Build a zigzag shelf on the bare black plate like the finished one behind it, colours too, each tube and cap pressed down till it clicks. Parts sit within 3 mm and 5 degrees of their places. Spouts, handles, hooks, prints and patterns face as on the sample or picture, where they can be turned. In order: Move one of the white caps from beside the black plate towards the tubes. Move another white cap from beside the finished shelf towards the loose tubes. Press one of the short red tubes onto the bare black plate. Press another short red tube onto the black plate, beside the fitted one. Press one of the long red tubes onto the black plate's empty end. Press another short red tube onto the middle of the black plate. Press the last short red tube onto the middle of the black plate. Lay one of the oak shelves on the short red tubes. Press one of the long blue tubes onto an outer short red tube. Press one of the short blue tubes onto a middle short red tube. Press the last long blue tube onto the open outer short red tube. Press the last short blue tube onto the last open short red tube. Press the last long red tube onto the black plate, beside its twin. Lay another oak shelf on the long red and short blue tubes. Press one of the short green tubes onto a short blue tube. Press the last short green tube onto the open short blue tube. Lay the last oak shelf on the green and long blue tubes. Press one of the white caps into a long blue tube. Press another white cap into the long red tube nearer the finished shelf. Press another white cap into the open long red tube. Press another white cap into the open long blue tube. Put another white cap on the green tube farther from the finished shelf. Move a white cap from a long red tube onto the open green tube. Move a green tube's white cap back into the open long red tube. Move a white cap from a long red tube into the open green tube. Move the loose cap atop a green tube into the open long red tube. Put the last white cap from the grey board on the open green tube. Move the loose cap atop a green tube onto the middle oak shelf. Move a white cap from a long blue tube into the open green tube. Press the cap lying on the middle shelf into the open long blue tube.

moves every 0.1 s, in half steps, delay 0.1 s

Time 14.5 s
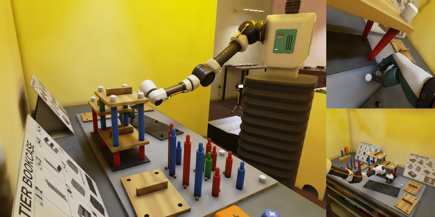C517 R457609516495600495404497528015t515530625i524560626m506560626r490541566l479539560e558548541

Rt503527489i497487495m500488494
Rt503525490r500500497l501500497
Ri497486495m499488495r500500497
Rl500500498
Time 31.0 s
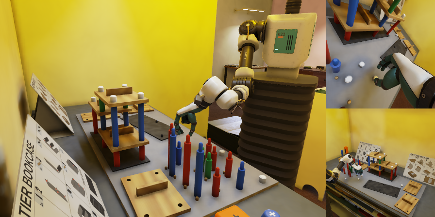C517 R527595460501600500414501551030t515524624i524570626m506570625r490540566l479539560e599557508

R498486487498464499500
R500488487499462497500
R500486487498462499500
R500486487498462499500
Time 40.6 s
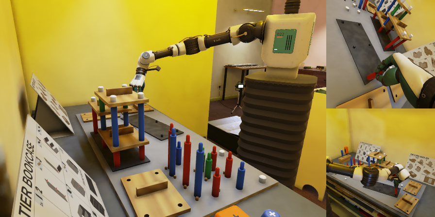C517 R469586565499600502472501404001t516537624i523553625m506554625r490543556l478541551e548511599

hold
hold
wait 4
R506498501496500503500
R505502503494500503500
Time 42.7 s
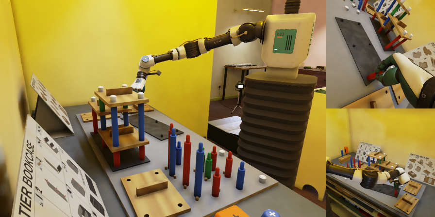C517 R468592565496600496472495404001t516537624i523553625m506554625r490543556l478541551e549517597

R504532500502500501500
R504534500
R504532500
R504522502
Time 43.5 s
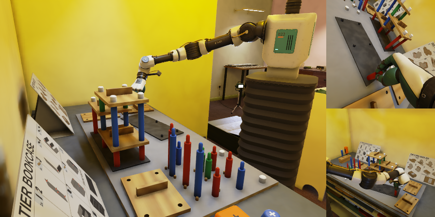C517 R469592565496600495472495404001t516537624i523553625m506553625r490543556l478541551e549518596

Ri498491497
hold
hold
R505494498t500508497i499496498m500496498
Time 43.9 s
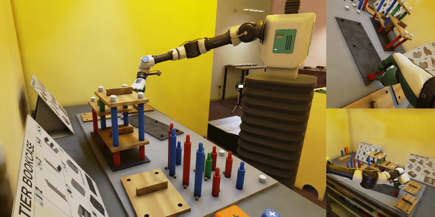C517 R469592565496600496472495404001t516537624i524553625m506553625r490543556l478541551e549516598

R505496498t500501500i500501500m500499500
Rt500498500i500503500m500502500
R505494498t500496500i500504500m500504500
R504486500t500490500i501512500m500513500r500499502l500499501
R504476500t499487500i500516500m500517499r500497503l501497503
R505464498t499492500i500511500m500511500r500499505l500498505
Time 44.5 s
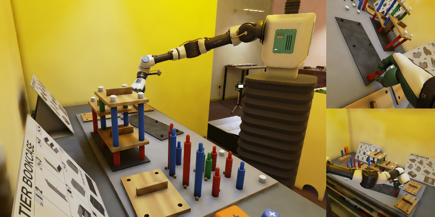C517 R468591565496600496472495404012t516532624i524559625m506559626r490543556l478541551e549516598

R507456495t499497500m500504500r500499503
R511456479499496497500m500499500r500500502l500500502
R515462458497494496500r500500502l501500502
R521476430498490495500r500500502
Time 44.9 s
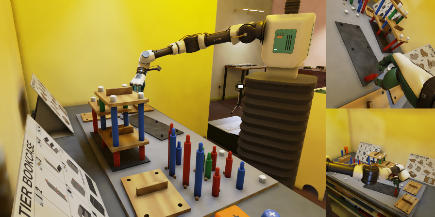C517 R469584563497600496473495404031t515524624i524570625m506570625r490541561l478539556e548508600

R529490409501488494500r500500502
R536500397501486494500r500500502l500500502
R540502397502486496500r500500502
R542502398503486499500r500500502l500500502
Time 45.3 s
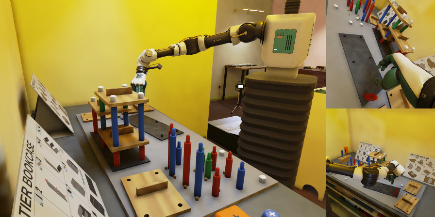C517 R474582546502600496481496402031t515524624i524570625m506569625r490541563l479539558e548513598

R546500400503488499500
R547500402502490501500r500499501
R548502403502490501500
R551502403502490501500
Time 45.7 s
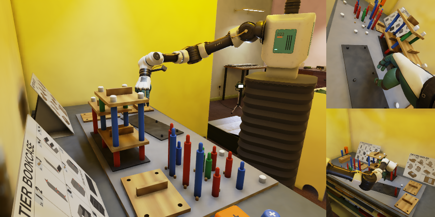C517 R483583525503600498490498400031t515524624i524570625m506569625r490541565l479539560e550526591

R551500403502490501500
R552500405501492503500
R555500404499492502500
R555498407499492502500i500499500
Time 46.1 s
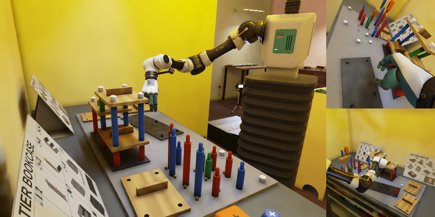C517 R494584504502600499497499400031t515524624i524570625m506569625r490540566l479539560e553540579

R555498407500492500500
R557498408502494501500
R558498406499494502500
R559496409499494502500
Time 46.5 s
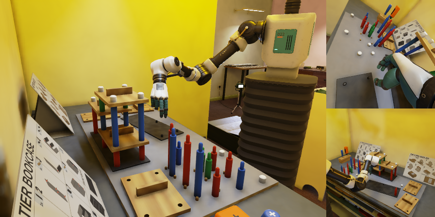C517 R505584484501600500503499400030t515524624i524569625m506569625r490540566l479539560e559551561

R558496411500494500500
R561496410500494500500
R560496412499494502500
R560496412499496502500
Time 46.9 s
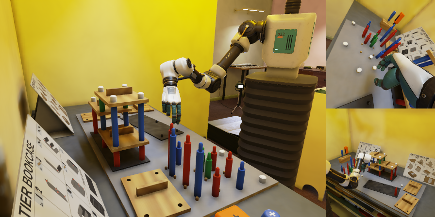C517 R518584465501600499507499400030t515524624i524569625m506569625r490540566l479539560e568557541

R562494413500496500500
R563494414500494500500
R564496412
R563498414500496500500
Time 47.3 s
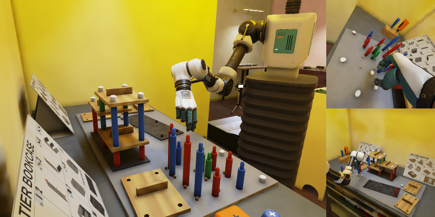C517 R530584446501600499511499401030t515524624i524569625m506569625r490540566l479539560e579558523

R562498415502496501500
R558500424501496503500
R551502437499496502500
R536502458
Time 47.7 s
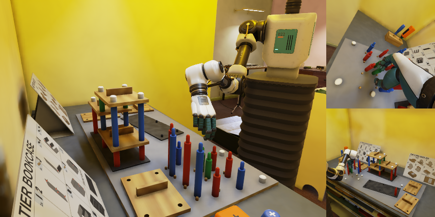C517 R543584428501600500514500401030t515524624i524569625m506569625r490540566l479539560e589553508

R522498475499498502500
R512498490
R506498497
hold
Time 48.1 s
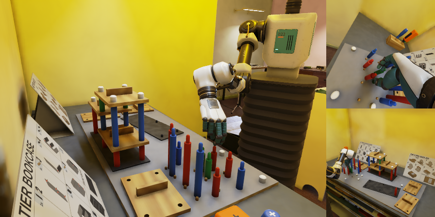C517 R548585421500600500516500401030t515524624i524569625m506569625r490540566l479539560e593551503

hold
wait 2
R501496503
R500498504
R501498503
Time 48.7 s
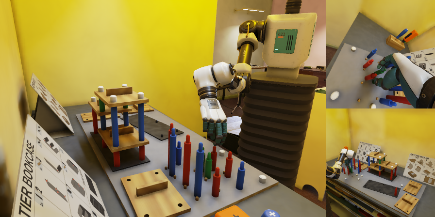C517 R548585421500600500516500401030t515524624i524569625m506569625r490540566l479539560e593551503

hold
hold
R502506501t500502500i500499500m500499500
R502518501t501508498i499496499m500497499r500500499l500500499
R501530503t500503500i500498500m500499500r500501500l501500500
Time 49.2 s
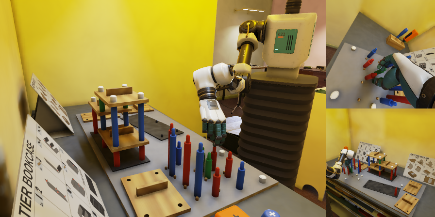C517 R548586422500600500516500401028t515525624i524568625m506569625r490540566l479539560e593551504

R502534501t500506499i499496499m500497499r500501499l500500499
R504528502t500501501i500497501m500496501r500500501l500500501
R502518501t500502501i500496501
R502508501t500502501i500496501m500496501
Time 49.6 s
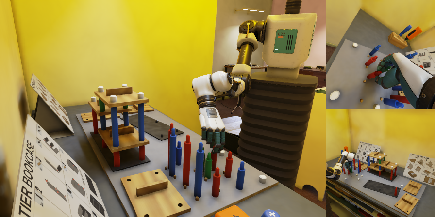C517 R548593422500600500516500401019t515530624i523564626m506565625r490540566l478539559e593552505

Rt500504500i500493500m500495500
Rt500505500i500493500m500494500
Rt500505500i500493500m500494500
Rt500505500i500493499m500494500
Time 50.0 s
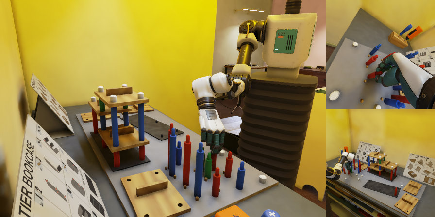C517 R548594422500600500516500401008t515534625i524557626m506559626r490540566l478539560e593552505

Rt500503499i500496499m500498499
Rt501510496i499495498m500496497r500500498l501500498
Rt502517494i498493497m500493496r500500497l501500497
Rt501511496i498494497m500495497r500500497
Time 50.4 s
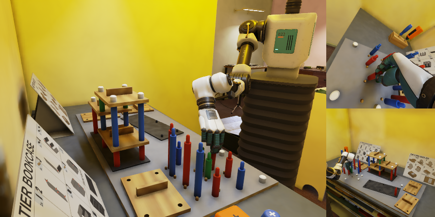C517 R548594422500600500516500401003t515537624i524554626m506556625r490540565l479539559e593552505

Ri498493497r500500497l501500497
Rr500500497
Rr500500497l501500497
Rm500495498r500500497
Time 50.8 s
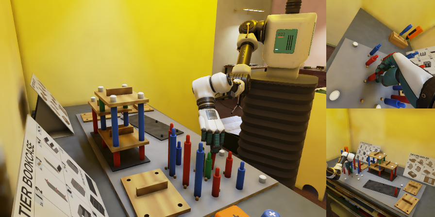C517 R548594422500600500516500401002t515537624i524553625m506556624r490540561l480539555e593552505

R503486499l500500498
R502474501r500501497l500501498
R500458504500502500500
R495448513501504498500
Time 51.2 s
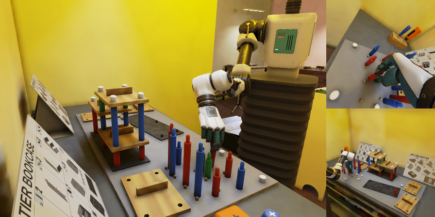C517 R548591422500600500515500401002t515537624i524553625m507556625r491540558l479540553e593552505

R478446534501510498500t501510497r499501499l500501499
R459452557501514498500
R444468572500518500500t501511497r499501499
R436482579500522500500r500501499l500501499
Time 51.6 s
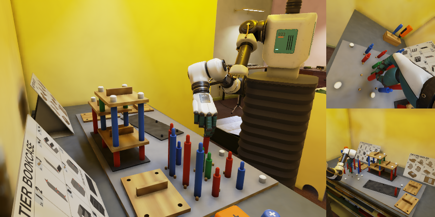C517 R541581430501600500507500400002t515537624i524553625m507556625r490541557l479541552e590553508

R432492582500524500500t501510497r500502499
R431496584500522500500m499495498
R431500584502522501500
R432500582502522501500
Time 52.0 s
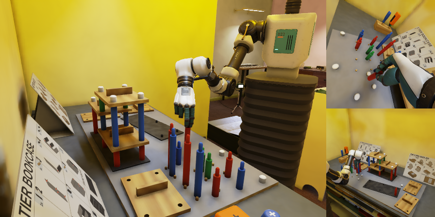C517 R526580448501600500491500400002t515537624i524553625m506556625r490543556l478542551e580558522

R433502580500522500500
R434502583500522500500
R433502585502524501500
R433502585502524501500
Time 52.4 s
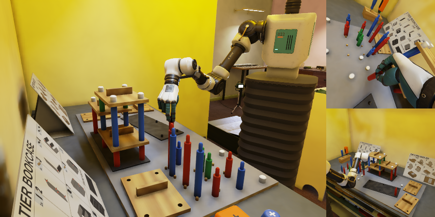C517 R511581465501600500474500403002t515537624i524553625m506556625r490543556l478542551e571558538

R434502583500522500500
R436502584500522500500
R435502586502524501500
R437502586502524501500
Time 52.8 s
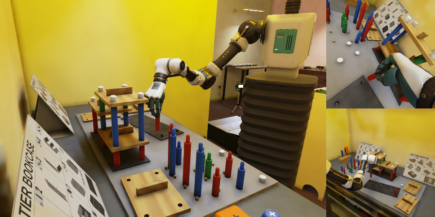C517 R496582483501600501458501409002t515537624i524553625m506556625r490543556l478542551e562554555

R438502585499524502500
R439502586499522502500
R438500587500522500500
R437500589500524500500
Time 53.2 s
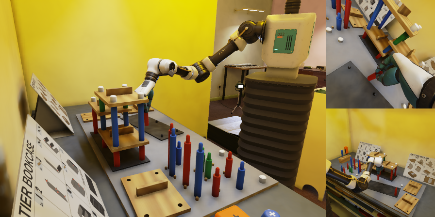C517 R481584502501600500443501418002t515537624i524553625m506556625r490543556l478542551e557547570

R440502588497526501500
R442504589497524501500
R444504590496524503500
R445504591496526503500
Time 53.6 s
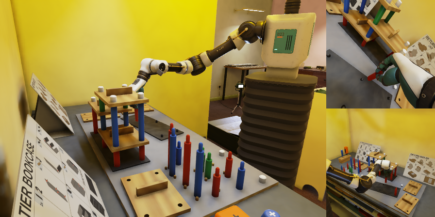C517 R468585521501600498429500429002t515537624i524553625m506556625r490543556l478542551e553539581

R447504592495526504500
R447504592495524506500
R454502584495522506500
R463502571495520504500
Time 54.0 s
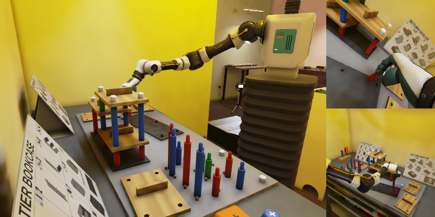C517 R455587540497600494417495444002t515537624i524553625m506556625r490543556l478542551e551532587

R477500549495514504500
R487498529498510504500
R497496514
hold
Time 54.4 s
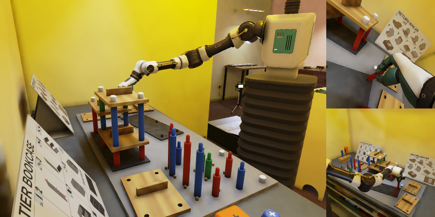C517 R450587550495600492413491452002t515537624i524553625m506556625r490543556l478542551e550530589

hold
hold
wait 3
R505496496
hold
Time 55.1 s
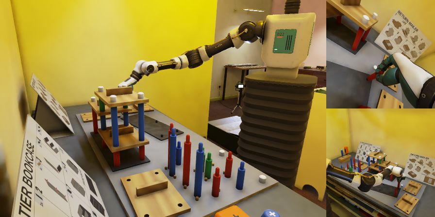C517 R450587550494600492413491452002t515537624i524553625m506556625r490543556l478542551e550530589

hold
hold
R506496497502500501500
R507500495504500502500
R506506497
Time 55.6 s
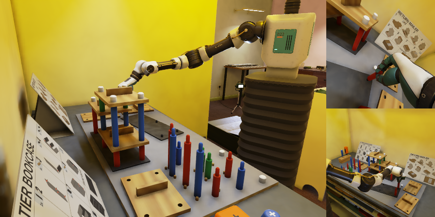C517 R450587549494600493413492452002t515537624i524553625m506556625r490543556l478542551e551530588

R505512498
R504514500
R504512500
R504504500
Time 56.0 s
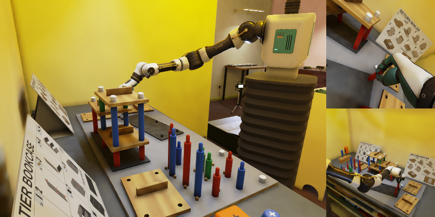C517 R450590549494600494413492452002t515537624i524553625m506556625r490543556l478542551e551532587

hold
hold
R504496497
hold
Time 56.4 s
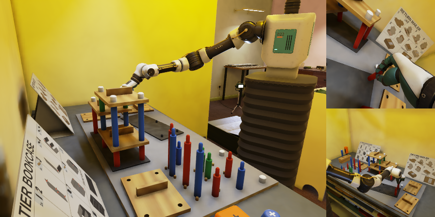C517 R450592549494600494413492452002t515537624i524553625m506556625r490543556l478542551e551533587

hold
R504506500
R504518500
R504524500
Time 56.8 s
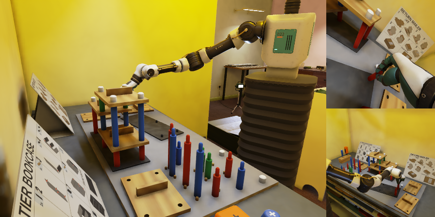C517 R450592549493600494413491452002t515538624i524553625m506556625r490543556l478542551e551533586

R506532501t501511496i498492497
R504532500t502514495m500494497
R504530500t502516494i498492497m500493497
R504520500
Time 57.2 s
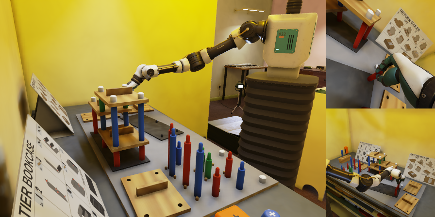C517 R450593549492599493413490452001t515537624i524552625m506555624r490543556l478542551e551534583

R505510498
R505498498
R505490498
R505488498
